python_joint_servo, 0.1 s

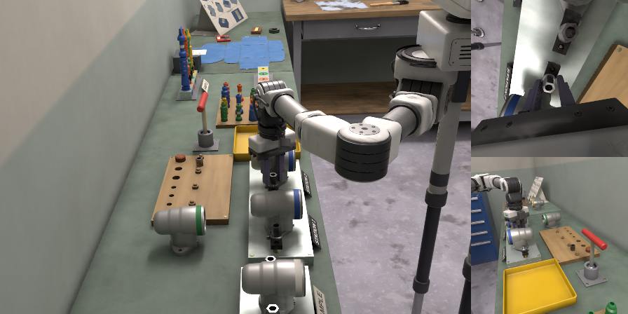R joints -64 94 90 135 87 87 167, 583 -22 73, 1 0 -100, 85 53 0, 28. Torso joints 624. Base. Camera 600 1145 746, 6 -88 -46, -100 -4 -5
arm.servo_j([-1.116, 1.638, 1.562, 2.351, 1.521, 1.524, 2.921])
arm.gripper.move(0.028)
torso.move(0.624)
base.move(0.000, 0.000, 0.000)

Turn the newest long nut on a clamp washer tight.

arm.servo_j([-1.115, 1.646, 1.564, 2.351, 1.517, 1.518, 2.601])
